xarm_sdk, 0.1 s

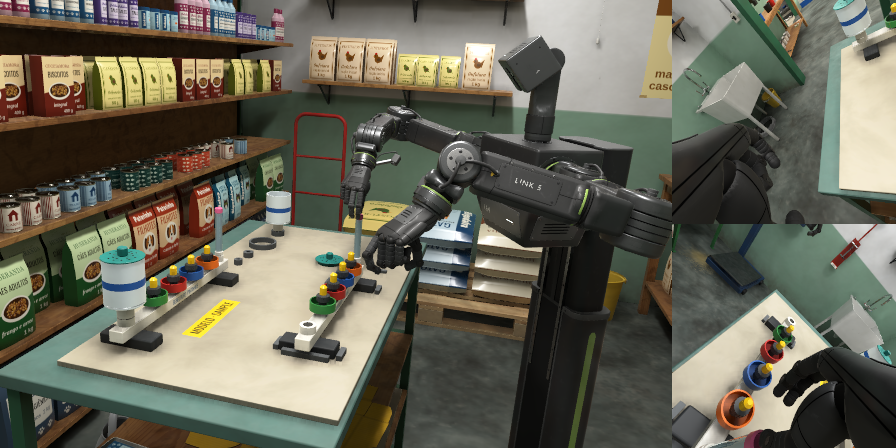R 440 -137 218, 3 -4 -100, 51 86 -2, 30, tips 12 19 104, 20 62 106, 5 62 105, -8 33 55, -18 33 50. L 529 407 264, 0 -1 -100, -98 -20 0, 28, tips 13 -11 90, 13 -67 92, 5 -37 62, -9 -34 55, -18 -33 50. Base. Camera 833 1249 598, -23 -93 -28, -97 22 5
right.set_servo_cartesian([440.3, -137.2, 218.2, -178.6, 2.7, 149.3])
right.set_gripper_position(321)
right.move_thumb(12.3, 18.9, 104.0)
right.move_index(20.0, 62.0, 105.6)
right.move_middle(5.4, 61.9, 105.3)
right.move_ring(-8.0, 33.5, 55.3)
right.move_little(-17.9, 32.9, 50.0)
left.set_servo_cartesian([529.4, 406.9, 264.0, 179.8, -0.3, -78.7])
left.set_gripper_position(297)
left.move_thumb(12.8, -11.3, 90.3)
left.move_index(13.3, -67.5, 91.8)
left.move_middle(5.2, -36.7, 61.9)
left.move_ring(-8.6, -34.1, 55.1)
left.move_little(-17.9, -32.8, 49.9)
base.move(0.0, 0.0, 0.0)

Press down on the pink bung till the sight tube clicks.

right.set_servo_cartesian([441.7, -138.8, 219.5, -179.3, 2.5, 149.3])
right.set_gripper_position(719)
right.move_thumb(14.3, -7.1, 104.0)
right.move_index(20.0, 78.0, 105.7)
right.move_middle(5.4, 77.9, 105.3)
right.move_ring(-8.0, 33.5, 54.9)
right.move_little(-17.7, 32.9, 49.6)
left.set_servo_cartesian([531.8, 406.7, 263.4, 179.6, -0.2, -78.7])
left.set_gripper_position(302)
left.move_thumb(12.2, -11.3, 90.2)
left.move_index(13.3, -67.6, 91.9)
left.move_middle(5.2, -36.7, 62.0)
left.move_ring(-8.7, -34.2, 54.7)
left.move_little(-17.6, -32.8, 49.2)
base.move(0.0, 0.1, 0.0)
